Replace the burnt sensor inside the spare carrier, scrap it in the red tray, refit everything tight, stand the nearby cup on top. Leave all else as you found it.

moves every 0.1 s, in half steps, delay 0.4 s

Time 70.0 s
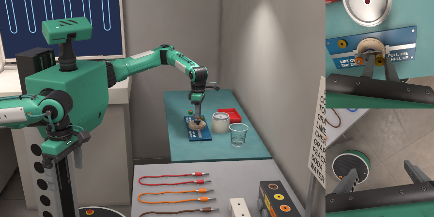C522 R432641469499600500462500408110e341599485 L543683666500600500483500401023e503623751

L496498501498386500500
L498498500498392500500e502498498
L498498500498430500500
hold
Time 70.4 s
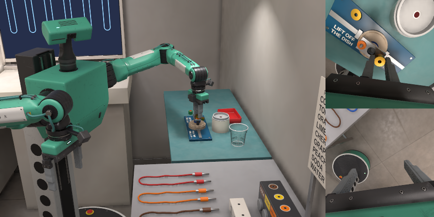C522 R432641469499600500462500408110e341600485 L543683667500600500562500421023e503622751

hold
L498498500500500500500
hold
L498498500500508500510
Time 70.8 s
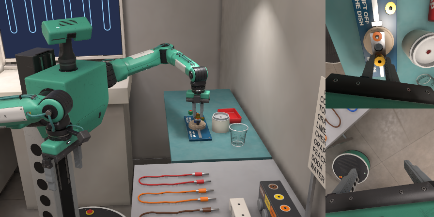C522 R432641469499600500462500408110e341599485 L542683667500600500598500480023e503622751

L498498500500546500509
L498498500500588500500e502498498
L498498502500612500500
L498498502500616500500
L498498502500616500500e503502495
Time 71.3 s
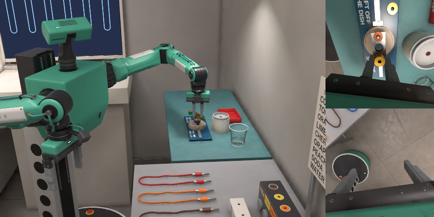C522 R432641469499600500462500408110e341599485 L542683667500600500598500480032e503622751

L498500502500614500500
L498500502500614500500
L498500502500614500500e503502495
L498498502500616500500
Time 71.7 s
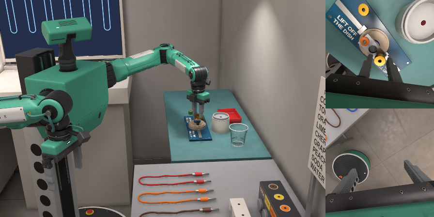C522 R432641469499600500462500408110e341599485 L542682666500600500560500420032e503622751

L498496500500616500500
L498498502502616500500e503498495
L498498502500616498500
L498498500500616498500
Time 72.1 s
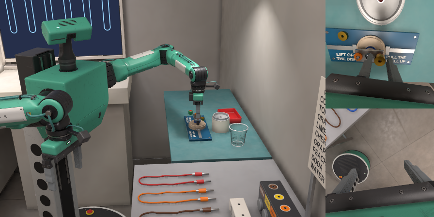C522 R432641469499600500462500408110e341599485 L542683667499600500482500402032e503623751

L498500502500614500500
L500500502502614500500e505498493
L500500502500616500500
L498498500500616500500
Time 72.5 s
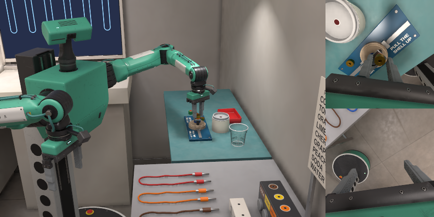C522 R432641469499600500462500408110e341600485 L542682667500600500415500448032e503623751

L498498502500614500500e502500498
L498498502500614498500
L498498500500616498500
L498500500500616500500e503502495
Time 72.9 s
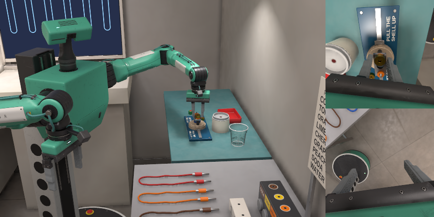C522 R432641469499600500462500408110e341599485 L542683666500600500404500528032e503624750

L498498502500616500500
L498498502500616500500
L498500502500614500500e503502495
L500500502500614500500
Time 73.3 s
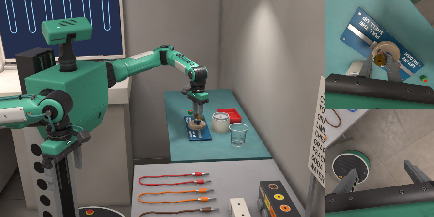C522 R432641469499600500462500408110e341599485 L542683667500600500456500590032e503624751

L498498500500600498481
L498498500500524500500
L498498502500438500500e502496498
L498498502500394500500
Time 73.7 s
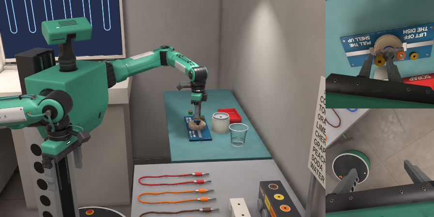C522 R432641469499600500462500408110e341599485 L542683667500600500537500593032e503625751

L498498502498384500500
L498498502498384500500e501492496
L498498502500384500500
L498498502500384500500
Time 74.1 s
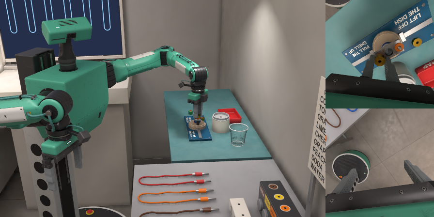C522 R432641469499600500462500408110e341599485 L542683666500600500555500584024e503625751

L498498502500384500500
L498498502500386500500e502494498
L498498502500386500500
L498498502500384500500
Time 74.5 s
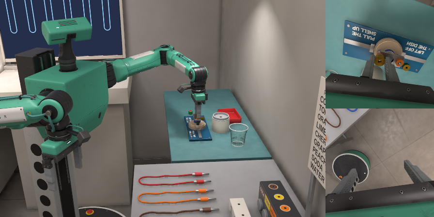C522 R432641469499600500462500408110e341600485 L542683666500600500475500597023e503624751

L498498502500384500500
L498498502500384500500e502496498
L498498502500384500500
L498498502500384500500
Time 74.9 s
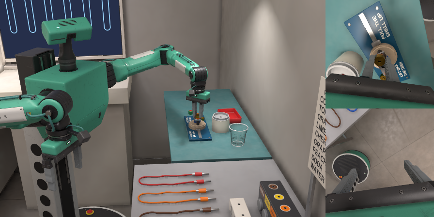C522 R432641468499600500462500408110e341599485 L542683666500600501412500547023e503623750

L498498502500384498500e500496500
L498498502500386498500
L498498502500386500500
L498496502500384500500e502498498
